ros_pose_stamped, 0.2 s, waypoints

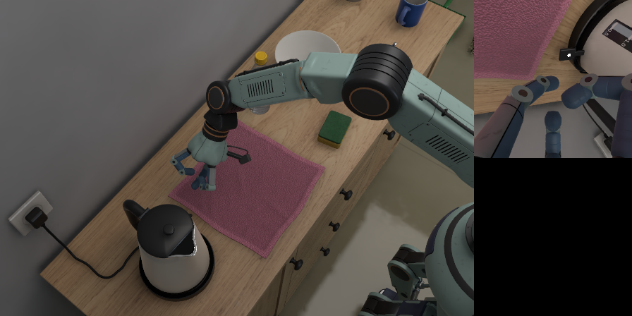R 600 268 92, 2 54 -84, 4 84 54, 10, tips 0 0 147, 17 10 109, -17 10 108. Camera 155 654 1192, 32 -40 -86, -80 -60 -2
pose: {position: {x: 0.6004, y: 0.2684, z: 0.0925}, orientation: {x: 0.024, y: 0.959, z: 0.282, w: 0.006}}
gripper: {position: 0.0096}
thumb: {thumb_x: 0.0000, thumb_y: 0.0000, thumb_z: 0.1467}
index: {index_x: 0.0166, index_y: 0.0095, index_z: 0.1085}
middle: {middle_x: -0.0166, middle_y: 0.0097, middle_z: 0.1081}

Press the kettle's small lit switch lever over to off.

pose: {position: {x: 0.6021, y: 0.2853, z: 0.0575}, orientation: {x: 0.026, y: 0.959, z: 0.283, w: 0.007}}
gripper: {position: 0.0099}
thumb: {thumb_x: 0.0000, thumb_y: -0.0001, thumb_z: 0.1465}
index: {index_x: 0.0167, index_y: 0.0096, index_z: 0.1086}
middle: {middle_x: -0.0162, middle_y: 0.0091, middle_z: 0.1083}
